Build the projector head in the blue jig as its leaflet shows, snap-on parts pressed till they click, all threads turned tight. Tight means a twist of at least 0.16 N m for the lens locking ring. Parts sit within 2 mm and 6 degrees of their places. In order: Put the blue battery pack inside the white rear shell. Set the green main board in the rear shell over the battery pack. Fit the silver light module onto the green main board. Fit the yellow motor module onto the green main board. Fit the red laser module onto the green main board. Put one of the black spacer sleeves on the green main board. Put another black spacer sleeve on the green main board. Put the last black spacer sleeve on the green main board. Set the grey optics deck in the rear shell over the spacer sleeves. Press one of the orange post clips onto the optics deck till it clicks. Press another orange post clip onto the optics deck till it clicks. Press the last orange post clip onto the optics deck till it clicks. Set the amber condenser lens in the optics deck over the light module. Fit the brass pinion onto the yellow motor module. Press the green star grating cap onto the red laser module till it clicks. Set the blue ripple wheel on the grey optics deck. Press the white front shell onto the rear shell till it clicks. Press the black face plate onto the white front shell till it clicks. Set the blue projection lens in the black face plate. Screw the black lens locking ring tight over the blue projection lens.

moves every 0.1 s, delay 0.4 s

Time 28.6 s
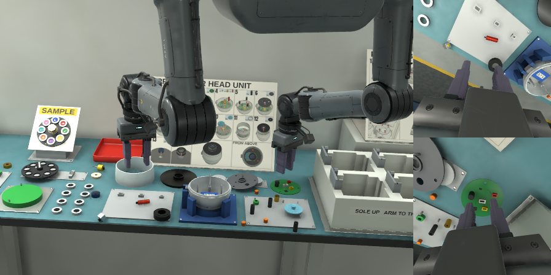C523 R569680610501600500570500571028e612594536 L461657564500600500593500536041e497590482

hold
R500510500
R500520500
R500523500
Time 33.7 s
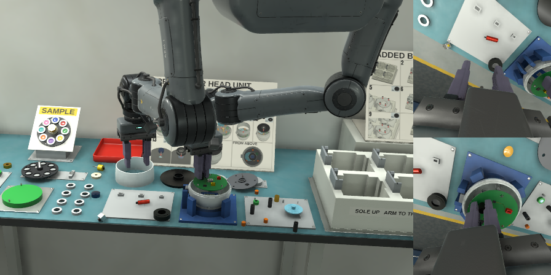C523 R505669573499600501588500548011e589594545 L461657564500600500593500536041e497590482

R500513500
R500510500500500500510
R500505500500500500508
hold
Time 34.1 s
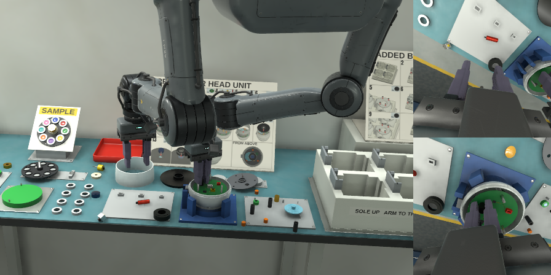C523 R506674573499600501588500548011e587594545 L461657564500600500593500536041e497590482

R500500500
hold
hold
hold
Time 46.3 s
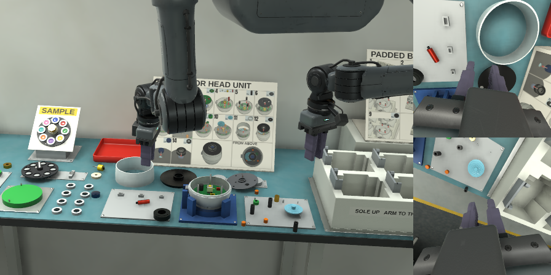C523 R579644561500600500582500557019e656571521 L462672600496599511518490598027e493595509

L454514524503504498500
L463513520503503498500
L475511513502502498500
L488507506
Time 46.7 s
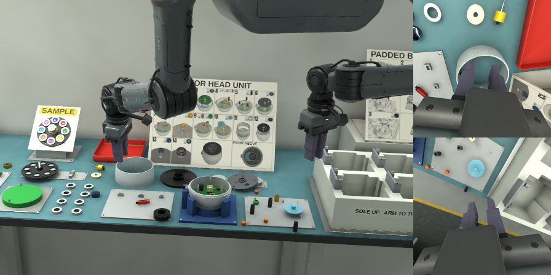C523 R579644561500600500582500557019e656571521 L440676612502599516524484596027e487593528

hold
hold
hold
L501511501500501500500
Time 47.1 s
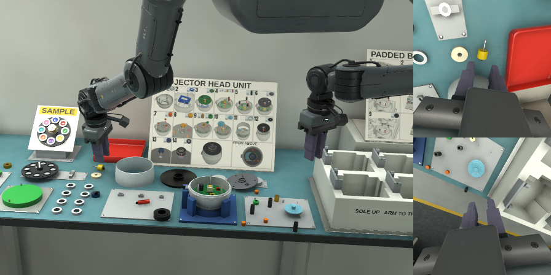C523 R579644561500600500582500557019e656571521 L426681620506598519528480594027e471587544

L501522503
L501524504500501500500
L500520504
L500511502
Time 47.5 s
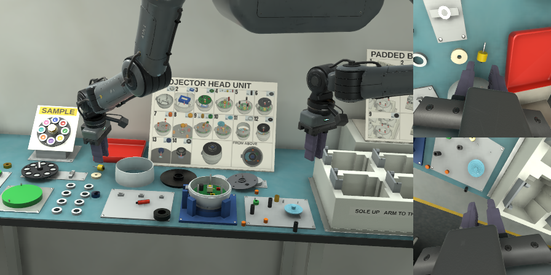C523 R579644561500600500582500557019e656571521 L425682620506598519528480594027e470586545

L500503500
hold
L501501499500500500481
hold
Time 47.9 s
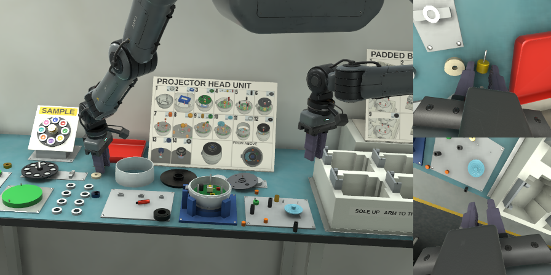C523 R579644561500600500582500557019e656571521 L426691622506598519529480594027e461579553

hold
hold
hold
hold
hold
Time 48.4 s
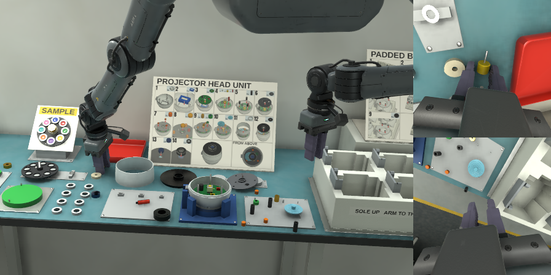C523 R579645561500600500582500557019e656571521 L426692621506598519529480594027e460578554

hold
L502490499500502501500
L505480497500505501500
L516476491500511502500
L522473488501518503500
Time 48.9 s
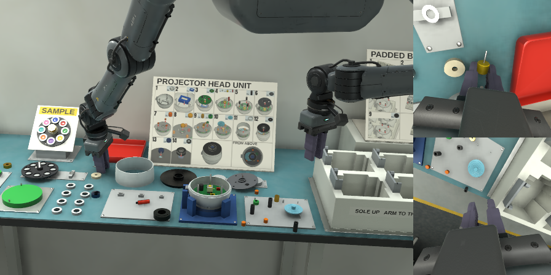C523 R579645561500600500582500557019e656571521 L426692621506598519529480594018e460578554

L530476483502525504500
L537482478502531506500
L542487475502535507500e519512454
L544489475502537507500
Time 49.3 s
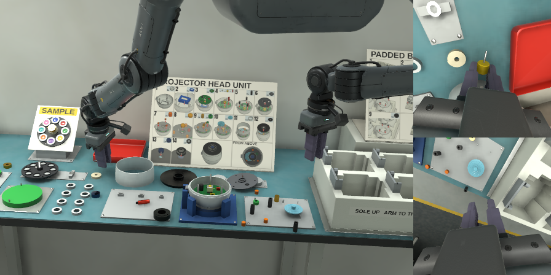C523 R579645561500600500582500557019e656571521 L429684620506598519537481591018e470586544

L543490475502537506500
L544491475501537506500
L544491475502538507500
L543491475503537507500
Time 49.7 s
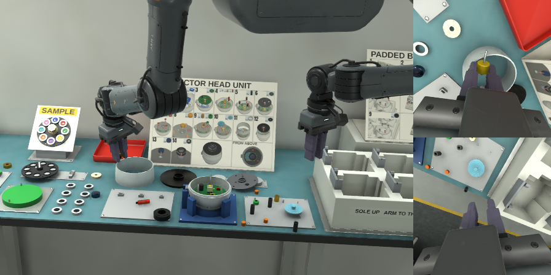C523 R579644561500600500582500557019e656571521 L444676611505598519574483565018e481594524

R494499502503499503500 L543491476507536505500
R482497508511497511500e508496506 L541490480516533501500
R467495515517494518497e508494502 L540490484523531497500
R451496519521491524500e503496499 L539490484525529494500
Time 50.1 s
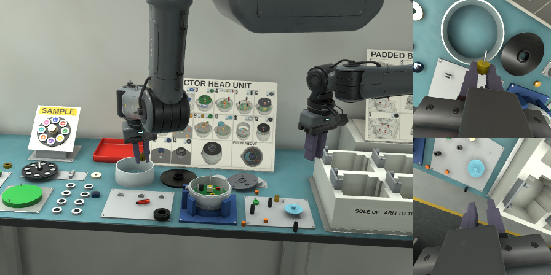C523 R579645561500600500582500557019e656571521 L463671599505598519599492514018e484595506

R440497521520490526500e497503504 L537489486524527491500
R437497519513488523500e490514514 L537489484521527490500
R439498517503487518500e487521532 L535490484516526490500
R445499514494487512500e485524555 L532491484511524489500
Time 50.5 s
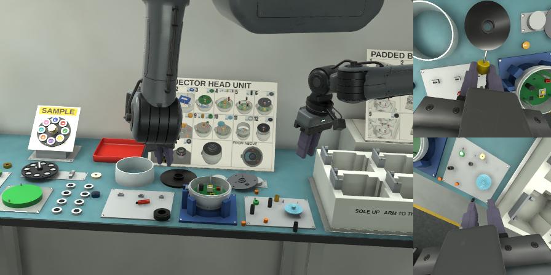C523 R571643564485598515579503562019e658569522 L481667589516592535593499462018e481592486

R452500512488486507500e479523569 L529492486507523489500
R462502508485487504500e472520566 L520494489504518491500
R471503504483488501500e466516559 L512496492502511494500
R475503502482489499500e460514552 L510498493501508495500
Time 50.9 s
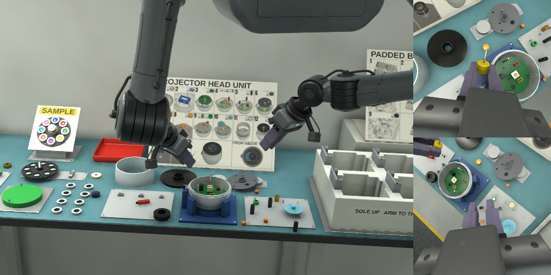C523 R545643573452583527565513575016e654575529 L497662581546575548570504428018e475588477

R475503503483489498500 L509498495501508495500
R476508500486491499500 L504498497500505497500
R479513496489494499500 L501499499
R488511495494497499500
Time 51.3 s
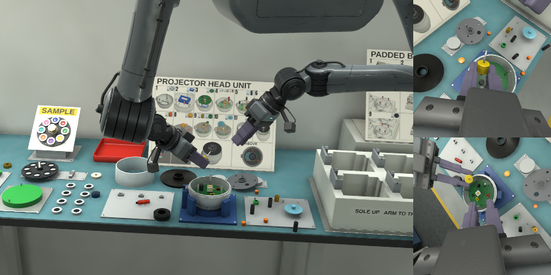C523 R526643578442582497546536581016e639585562 L508659575568563537547501412018e468588481

hold
hold
hold
R496505499
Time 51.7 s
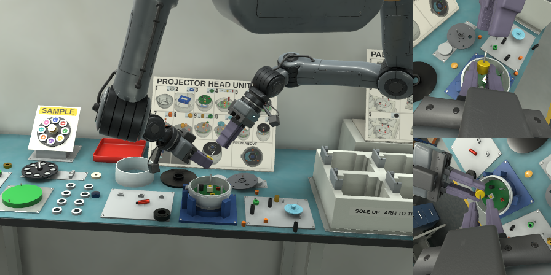C523 R517647577445580476538550578016e627588569 L509659574572561533542500409018e466589483

R493510497
R491511495
R492511496
R494510497
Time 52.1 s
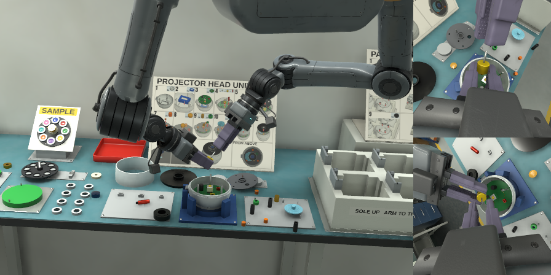C523 R516648577445580475538551577016e624589570 L510659574572561533542500409018e466589483

R495507497
R497504498
hold
hold
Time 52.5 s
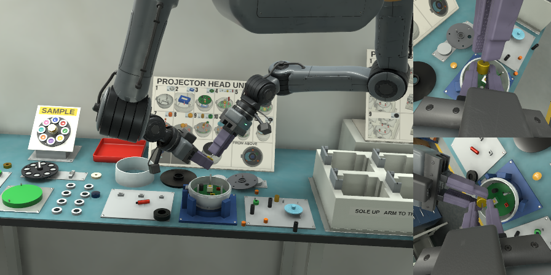C523 R513652576445580475538551577016e622590569 L510659574572561533542500409018e466589483

R500500501500500500483
hold
R500500500
hold
hold
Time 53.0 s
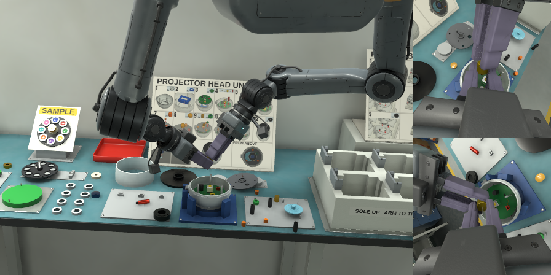C523 R511654575445580475538551577016e620590568 L510659574572561533542500409018e466589483

hold
hold
hold
L500500500500500500520
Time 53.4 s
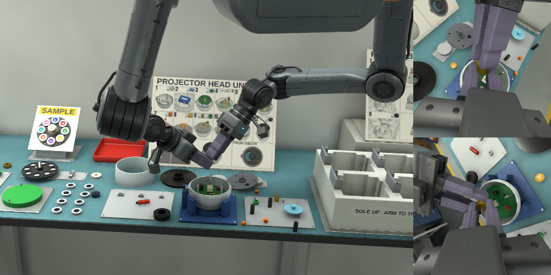C523 R511654575445580475538551577009e620590568 L510659574572561533542500409018e466589483

hold
hold
hold
hold
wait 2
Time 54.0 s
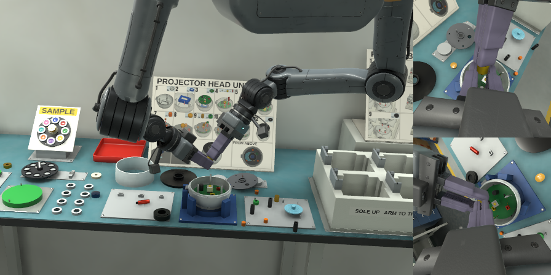C523 R511654575445580475538551577001e620590568 L510659574572561533542500409019e466589483

hold
L492493496
L482486492499499501500
L471486490497491507500
R500501499500501499500 L466490492494482514500
R502505496500506493500 L468498493490477517500
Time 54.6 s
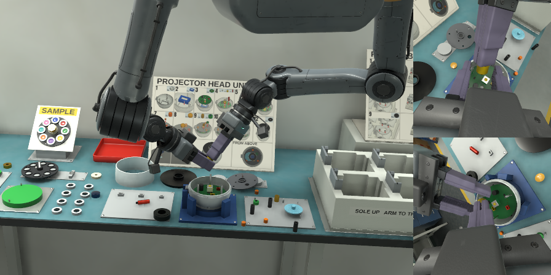C523 R511654575445580475538551577001e620590568 L510659574572561533542500409038e466589483

R502510493499511485500 L470503497486474517500
R502515489500518477500 L470504497482472516500
R503518487502524472500 L471504495480472514500
R504519485504526471500 L473505492476473513500e524511515
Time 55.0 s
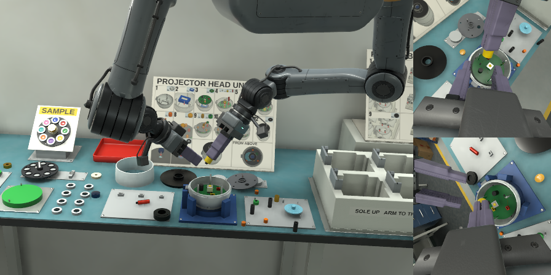C523 R511655575445580475539551577001e620590568 L498653571560570539554501416038e465584473

R505519485506526473500 L473504491473472512500e535518533
R504518490507522478500 L472503493474469509500
R504517493506515485500 L472502492477467506500
R502512496503508493500 L472502493485465502500
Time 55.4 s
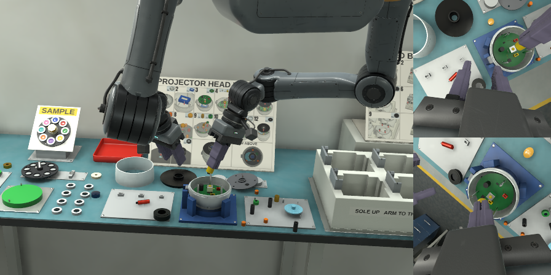C523 R512661571468594486571534562001e611593563 L485655569524590536583500444038e474583467

R501506499501503498500 L472502495494464500500
L475502496499469500500
L482501497500477500500
R500500500 L491501499500488501500
